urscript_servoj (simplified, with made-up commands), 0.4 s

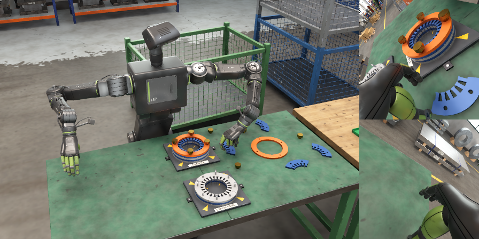R joints 112 114 -108 124 70 -62 23, 333 -483 169, 0 1 -100, 99 -17 0, 96, tips 15 -12 123, 21 106 124, 4 106 125, -13 107 122, -28 104 102. L joints 57 85 -80 115 115 -54 -76, 314 299 62, 1 0 -100, -2 100 0, 59, tips 15 -10 125, 24 -84 126, 7 -83 126, -10 -40 66, -21 -39 60. Torso joints 444. Base. Camera 1718 -463 1217, -80 28 -53, 33 94 -1
right: servoj([1.9533, 1.9943, -1.8910, 2.1648, 1.2226, -1.0795, 0.4099])
right: rq_move(0)
right: set_thumb([0.015, -0.012, 0.123])
right: set_index([0.021, 0.106, 0.124])
right: set_middle([0.004, 0.106, 0.125])
right: set_ring([-0.013, 0.107, 0.122])
right: set_little([-0.028, 0.104, 0.102])
left: servoj([0.9923, 1.4830, -1.3976, 2.0071, 2.0133, -0.9438, -1.3215])
left: rq_move(99)
left: set_thumb([0.015, -0.010, 0.125])
left: set_index([0.024, -0.084, 0.126])
left: set_middle([0.007, -0.083, 0.126])
left: set_ring([-0.010, -0.040, 0.066])
left: set_little([-0.021, -0.039, 0.060])
set_torso([0.444])
set_base([0.000, 0.000, 0.0000])

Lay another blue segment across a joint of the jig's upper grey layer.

right: servoj([1.9532, 1.9935, -1.8913, 2.1647, 1.2216, -1.0796, 0.4108])
left: servoj([0.9003, 1.6509, -1.4546, 2.0877, 2.0802, -0.8572, -1.5020])
left: set_middle([0.007, -0.084, 0.126])
